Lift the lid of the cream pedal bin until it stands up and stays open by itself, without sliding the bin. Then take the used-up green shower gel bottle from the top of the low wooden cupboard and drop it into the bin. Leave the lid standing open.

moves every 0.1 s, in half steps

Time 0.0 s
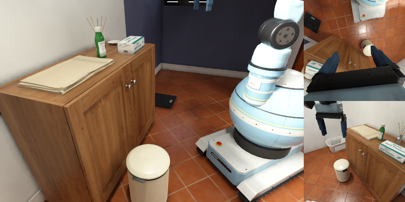C531 R562524528500600500543500410094e659423494

R500498500
R493510490500504500500
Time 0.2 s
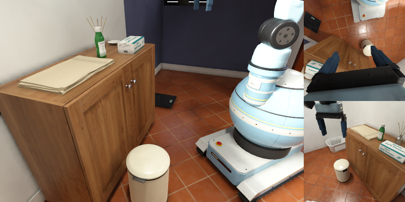C531 R562524527500600500542500409094e659423494

R482530473499510499500
R470552454499516499500
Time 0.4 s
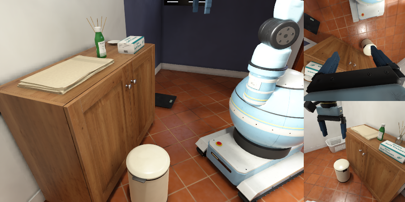C531 R559529524501600500538499408094e656423494

R461566441497522497500
R455572435497526497500
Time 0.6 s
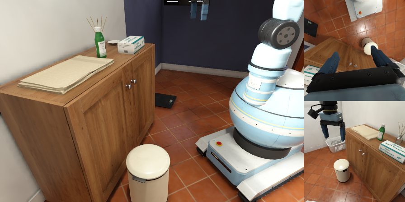C531 R555537517502600499530498405094e649423494

R455576435497528497500
R457574434496530498500
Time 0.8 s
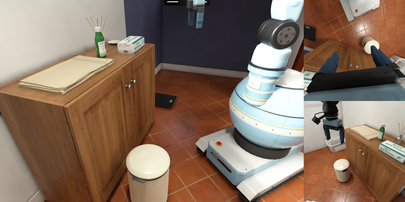C531 R550545510503600498519497402094e640423493

R455574435496532498500
R454574434496534498500
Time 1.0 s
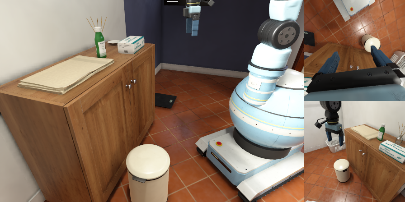C531 R545553503504600496507496400094e631424492

R454574434495536497500
R454574437495536497500
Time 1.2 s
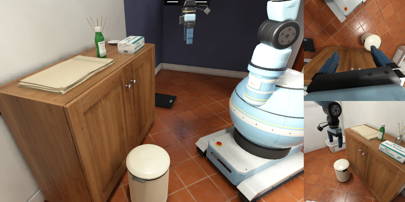C531 R540562496505600494494494400094e621426490

R454572437496536496500
R455572435497538497500
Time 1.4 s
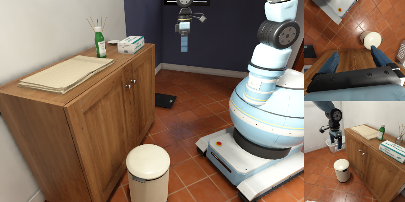C531 R535570489506600492480493402094e610429487

R457570437496538498500
R458568441495538497500
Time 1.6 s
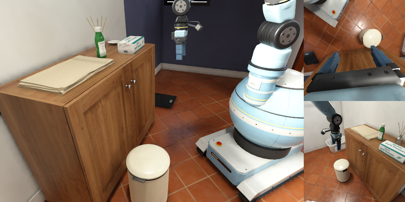C531 R531577482505599490466492406094e601433484

R458568444495538497500
R458568441496538498500
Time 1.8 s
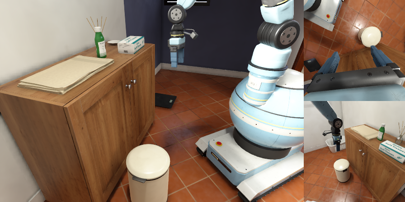C531 R526585476505599488453492412094e593437481

R459566443496536498500
R459566443495536497500
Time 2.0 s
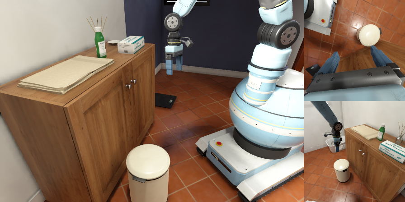C531 R522593470505599486442491419094e585442477

R459568443495538497500
R459568443495538497500
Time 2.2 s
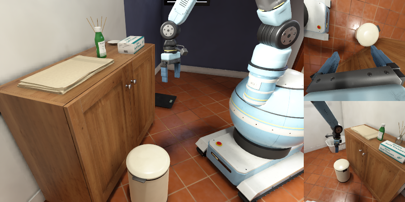C531 R517600464504598483431491429094e577448474

R461568444497538497500
R459568445497538497500
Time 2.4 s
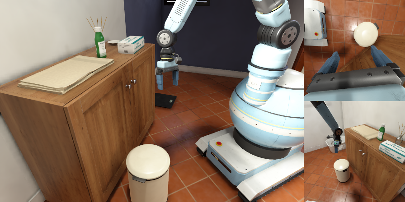C531 R513608458503598482421492439094e571454470

R461568444495536497500
R460568447495536497500
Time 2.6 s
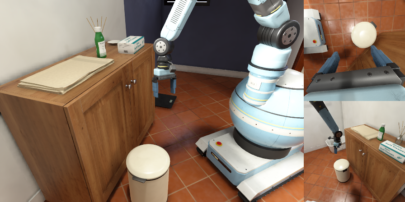C531 R509616452503598480413492451094e565460466

R459570445496538498500
R459574443496538498500
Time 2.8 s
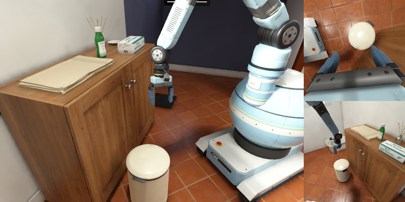C531 R504624446501598478407493464094e559467462

R459576443496538498500
R458576444495536497500
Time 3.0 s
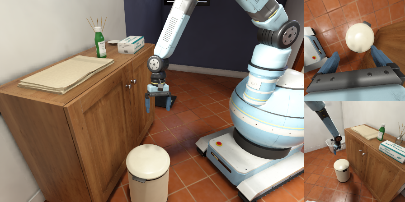C531 R500633440499597477403494477094e554475458

R456578442495536497500
R458582444497536497500
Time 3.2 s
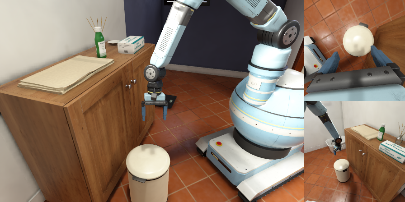C531 R495641433498597476401495490094e549484454

R459582443497536497500
R461582444496534498500
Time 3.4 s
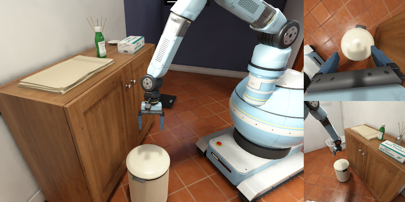C531 R491651427496597475400497503094e546493449

R460584447496532498500
R463586447496530498500
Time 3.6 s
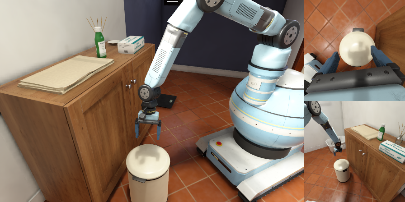C531 R487660421494597475401498515094e543503444

R465588448497528500500
R464588451497526500500
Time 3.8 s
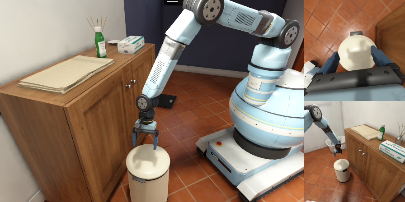C531 R483670416492596475403499525094e541513440

R467590451497524500500
R471592456497518500500
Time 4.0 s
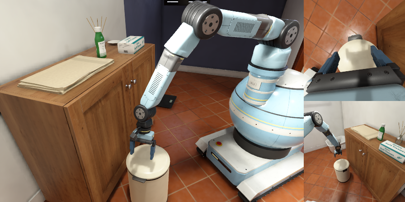C531 R480680411491596475406500533094e541525436

R475594458
R479584468
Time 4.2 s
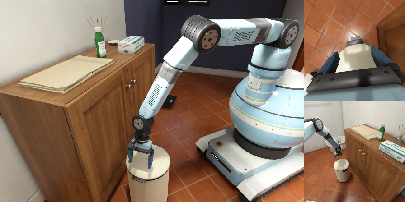C531 R478691407491596474406501535094e540536432

R486568475
R491540487
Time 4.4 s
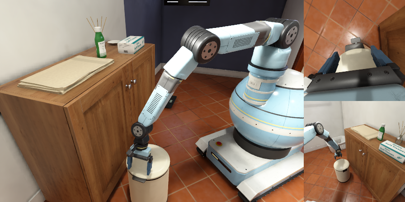C531 R476698404491596474406500535094e541546431

hold
R499496499
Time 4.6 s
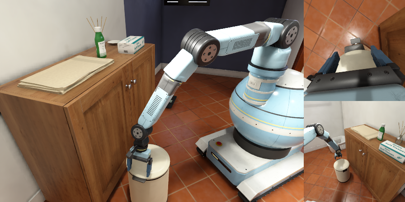C531 R476699404490596474406500535094e541548430

hold
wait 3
R499494501
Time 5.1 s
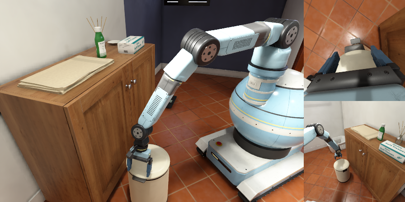C531 R476699404490596474406500535094e541548431

hold
R501494501
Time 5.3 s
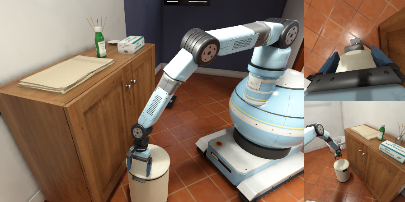C531 R476698404490596474406500535094e541548431

hold
hold
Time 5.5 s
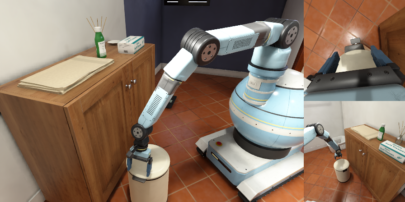C531 R476698404490596474406500535094e541548431

R499512493
R497530484
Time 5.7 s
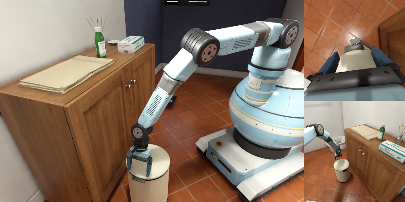C531 R476699404490596474406500535094e541549430

R497544481500498500500
R497544481
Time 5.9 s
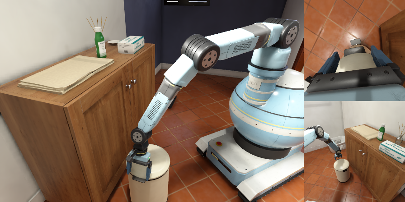C531 R475704402490596474406500535094e542555429

R497540484
R498530489
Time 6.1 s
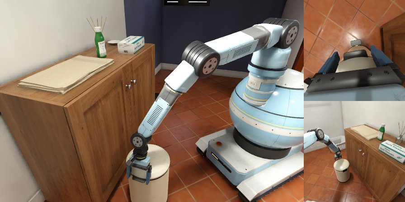C531 R475709400491596474406500534094e543561429

R499516496
hold
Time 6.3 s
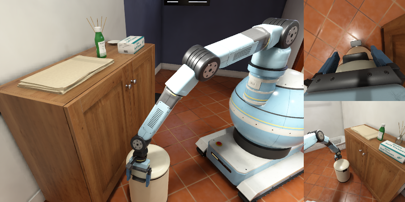C531 R475711399491596474406500534094e543564428

hold
R500496500500500500494
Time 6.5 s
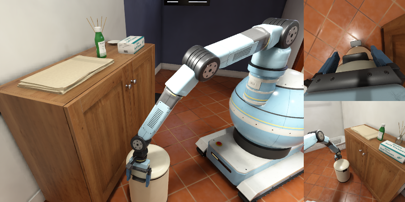C531 R475711399490596474406500534094e543564429

hold
hold
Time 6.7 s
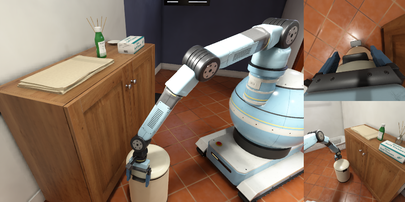C531 R475711399491596474406500534088e543564428

hold
R500496500500500500494
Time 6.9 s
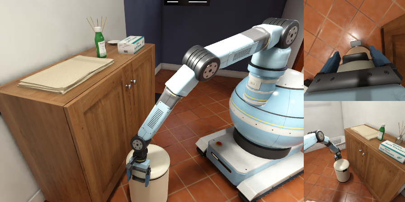C531 R475711399491596474406500534083e543564428

hold
R501496501500500500494
